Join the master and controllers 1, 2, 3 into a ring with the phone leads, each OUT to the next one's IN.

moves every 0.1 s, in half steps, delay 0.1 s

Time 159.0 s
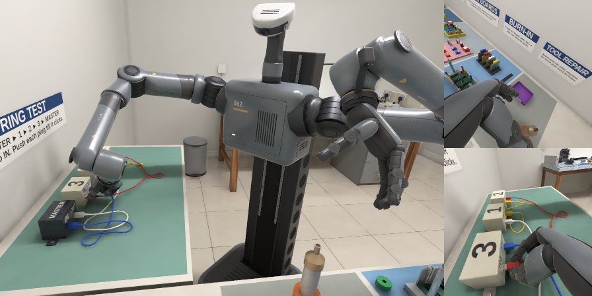C521 R401617436438578499523519595000t516535623i524557625m506544567r487542559e422531482 L556546346441562449420460545096t517513622i529394623m506393625r482393621e644536399

R492500495487516500500i497463476m500501498r500501498
R488502492487516499500t511534483m500500498
R484502491487514499500
R479502489487514500500 L499500498
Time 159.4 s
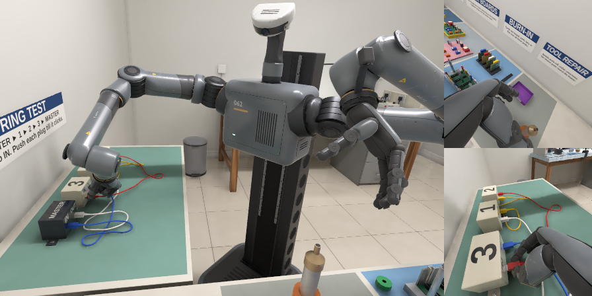C521 R400617435438578500535528590000t513538622i524557625m506545564r486543557e421532484 L556546347440562449420460545096t517513622i529394623m506393625r482393621e644536398

R474504488490510502500
R472504489492506501500
R477504489494504500500t514531483
R481504490498500501500t511531484i497463477
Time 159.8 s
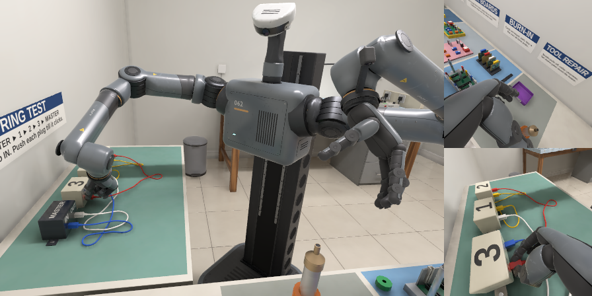C521 R397617434438578500542533584000t511541621i524558625m506545564r486543557e421532485 L556545347440562449420460545096t517513622i529394623m506393625r482393621e644537399

R489504493507488502500 L495502498
R497504497513478501500
R503504501517474500500
R505504502517476500500
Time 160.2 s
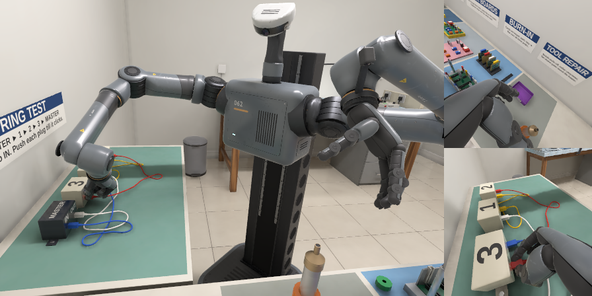C521 R397617434438578499536530588000t509542621i524558625m506545564r486543557e421532484 L556546347440562449420460545096t517513622i529394623m506393625r482393621e644537399

R504504500511486500500
R503502501 L497500499
hold
hold
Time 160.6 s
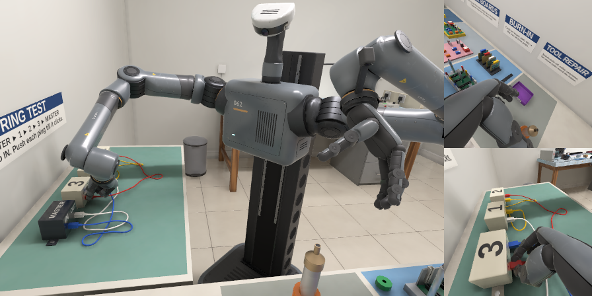C521 R397617435438578499527523594000t510540621i524558625m506545564r486543557e421532482 L556546346441562449420460545096t517513622i529394623m506393625r482393621e644537399

Rt508525489i498471485
R504498499t503509497i499489496
R511484500501494502500t500499500i500501500
R519468499502490506500t500499500i500501500
R528450496501482508500t500499500i500502500
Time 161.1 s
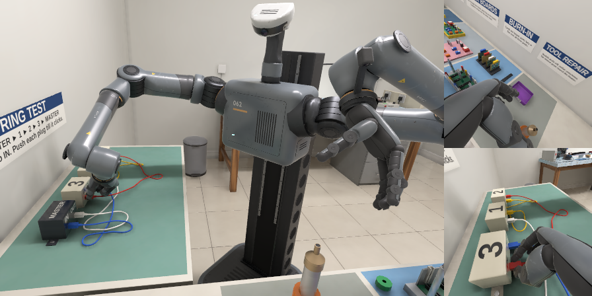C521 R398615435437578498524522594000t510539622i525559626m506545564r486543557e421531483 L555546346441563449420460545096t517513622i529394623m506393625r482393621e644536399

R536444493502476512500t501495501i500504500m500499502r500499502
R539444485501472515500t504488501i501509499m500500506r500499505
R541448478501470515500t505483501i501513499m500498507r500498507e511464489
R543450471501470515500t504480501i501516500m500499507r500498506e513464484
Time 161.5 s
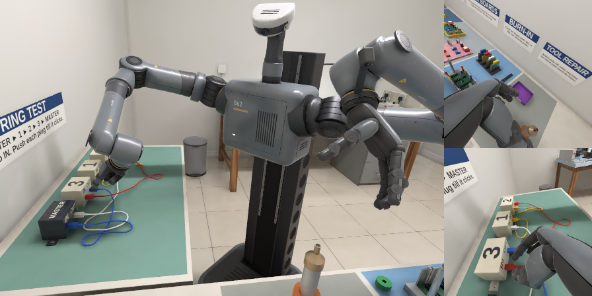C521 R406603432432572486504523597005t513532623i525564625m506544567r487542560e422524485 L556546346441562449420460545096t517513622i529394623m506393625r482393621e644536399

R547454467499470515500t503483501i501513500m500500506r500499505
R548458463497468516500i501508500
R547464459497468516500
R543472460497472514500r500500501
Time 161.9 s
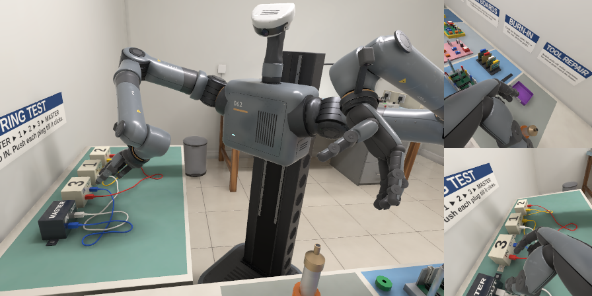C521 R416593424429563468478523595031t516514624i526579625m506544574r487540566e425517481 L556546346441562449420460545096t517513622i529394623m506393625r482393621e643537398

R537478463496478512500
R527486469496484508500
R519490478500490504500
R511496489
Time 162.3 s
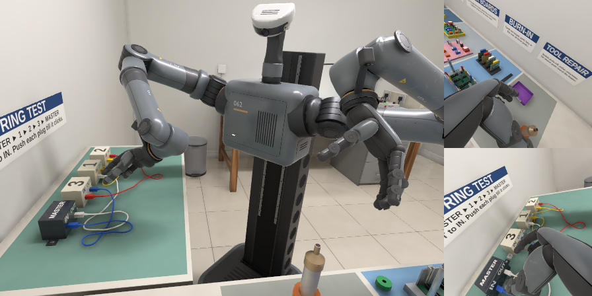C521 R423588416430557456462523590033t516512624i527580625m506544574r487540567e428514475 L556546346441562449420460545096t517513622i529394623m506393625r482393621e643537398

R503498497
hold
hold
hold
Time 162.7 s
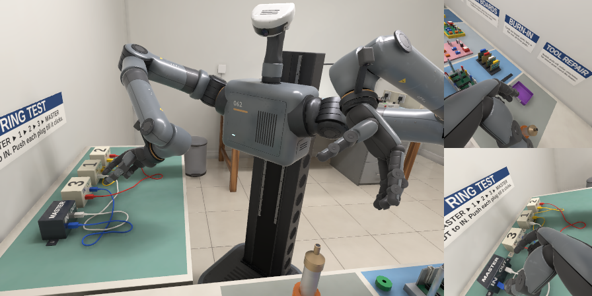C521 R424588415431557456461522589033t516512624i527580625m506544574r487540567e429514473 L556546346441562449420460545096t517513622i529394623m506393625r482393621e644537398

hold
hold
hold
hold
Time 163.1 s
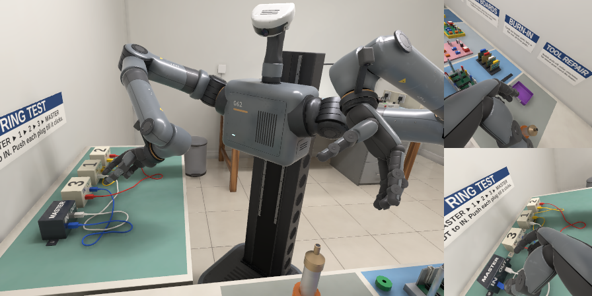C521 R424588415431557456461522589033t516512624i527580625m506544574r487540567e429514473 L556546346441562449420460545096t517513622i529394623m506393625r482393621e644537398

hold
hold
hold
hold
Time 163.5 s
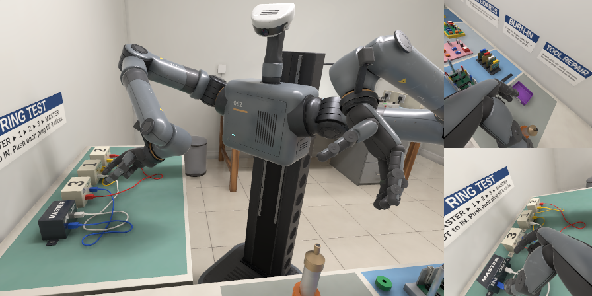C521 R424588415431557456461522589033t516512624i527580625m506544574r487540567e429514474 L556546346441562449420460545096t517513622i529394623m506393625r482393621e644537398

done
